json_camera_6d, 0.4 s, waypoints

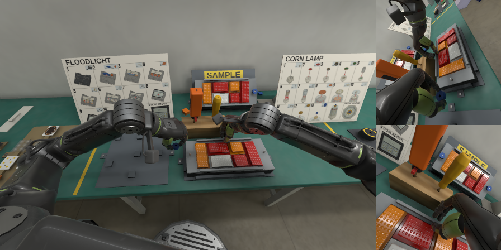R 145 49 563, -11 71 70, -2 -70 71, 8, tips 15 36 124, 23 59 125, 6 59 126, -10 43 56, -22 42 51. L -43 72 508, -6 57 82, -91 30 -28, 9, tips 16 -31 124, 15 -64 125, 6 -45 63, -10 -43 56, -22 -41 51. Base. Head 12 48. Camera 510, 0 -67 -75
{"right": {"position": [0.145, 0.049, 0.563], "rotation": [-0.994, -0.065, -0.085, -0.015, -0.702, 0.712], "gripper": 0.008, "thumb": [0.015, 0.036, 0.124], "index": [0.023, 0.059, 0.125], "middle": [0.006, 0.059, 0.126], "ring": [-0.010, 0.043, 0.056], "little": [-0.022, 0.042, 0.051]}, "left": {"position": [-0.043, 0.072, 0.508], "rotation": [0.405, 0.764, -0.503, -0.912, 0.302, -0.277], "gripper": 0.009, "thumb": [0.016, -0.031, 0.124], "index": [0.015, -0.064, 0.125], "middle": [0.006, -0.045, 0.063], "ring": [-0.010, -0.043, 0.056], "little": [-0.022, -0.041, 0.051]}, "base": [0.000, 0.000, 0.000], "head": [0.210, 0.839]}

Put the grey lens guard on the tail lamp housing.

{"right": {"position": [0.145, 0.033, 0.543], "rotation": [-0.994, -0.065, -0.085, -0.015, -0.702, 0.712], "gripper": 0.016, "thumb": [0.015, 0.032, 0.124], "index": [0.023, 0.062, 0.125], "middle": [0.006, 0.063, 0.126], "ring": [-0.010, 0.041, 0.061], "little": [-0.021, 0.039, 0.057]}, "left": {"position": [0.003, 0.091, 0.498], "rotation": [0.301, 0.791, -0.533, -0.953, 0.226, -0.203], "gripper": 0.000, "thumb": [0.018, -0.050, 0.118], "index": [0.018, -0.044, 0.118], "middle": [0.006, -0.045, 0.063], "ring": [-0.010, -0.044, 0.056], "little": [-0.021, -0.040, 0.052]}, "base": [0.000, 0.000, 0.000], "head": [0.211, 0.839]}
